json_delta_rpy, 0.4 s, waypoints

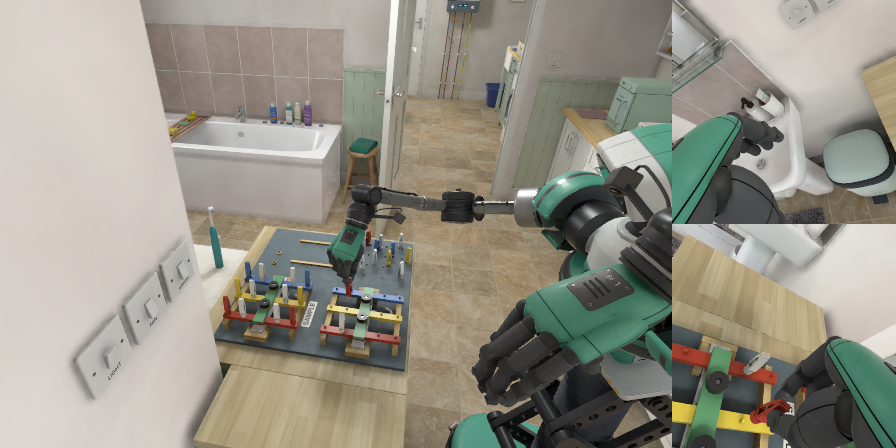R 596 -205 150, 1 1 -100, 59 81 2, 0, tips 15 37 124, 16 58 125, 7 45 63, -10 42 56, -22 41 51. L 472 346 483, 0 0 -100, -100 0 0, 96, tips 15 12 123, 21 -106 124, 4 -106 125, -13 -107 122, -28 -104 102. Base. Camera 707 603 831, -8 -84 -53, -100 9 1

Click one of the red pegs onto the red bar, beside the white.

{"right": {"position": {"x": 65.4, "y": 61.9, "z": -15.8}, "rotation": {"roll": 0.1, "pitch": -1.3, "yaw": 15.3}, "thumb": {"thumb_x": 0.8, "thumb_y": 11.2, "thumb_z": -3.5}, "index": {"index_x": 1.9, "index_y": -9.8, "index_z": -3.2}, "middle": {"middle_x": 0.0, "middle_y": 0.0, "middle_z": -0.1}, "ring": {"ring_x": 0.5, "ring_y": -1.2, "ring_z": 1.2}, "little": {"little_x": 0.7, "little_y": -0.8, "little_z": 0.7}}, "left": {"position": {"x": -0.6, "y": 1.0, "z": 0.1}, "rotation": {"roll": 0.1, "pitch": 0.0, "yaw": 0.0}}, "base": {"forward": 0.1, "left": -0.3, "turn_left": 0.0}}
